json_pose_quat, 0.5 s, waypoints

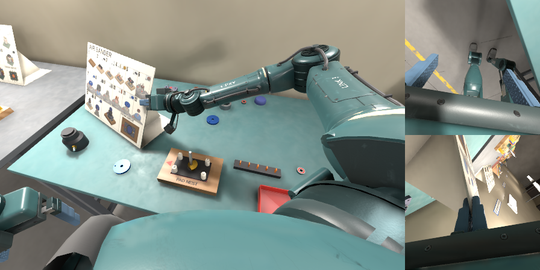R 612 -100 168, 79 53 -31, -33 79 51, 3. L 318 201 154, -1 0 -100, 0 -100 0, 110. Base. Head -30 48. Camera 98 -39 527, 58 -33 -74, -50 -87 0
{"right": {"position": [0.612, -0.100, 0.168], "rotation": [0.490, -0.007, 0.810, 0.322], "gripper": 0.003}, "left": {"position": [0.318, 0.201, 0.154], "rotation": [0.001, -1.000, -0.001, 0.004], "gripper": 0.110}, "base": [0.000, 0.000, 0.000], "head": [-0.524, 0.838]}

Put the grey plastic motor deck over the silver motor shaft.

{"right": {"position": [0.623, -0.017, 0.168], "rotation": [0.523, 0.063, 0.803, 0.280], "gripper": 0.000}, "left": {"position": [0.317, 0.201, 0.153], "rotation": [-0.001, -1.000, -0.001, 0.000]}, "base": [-0.001, 0.000, 0.000]}
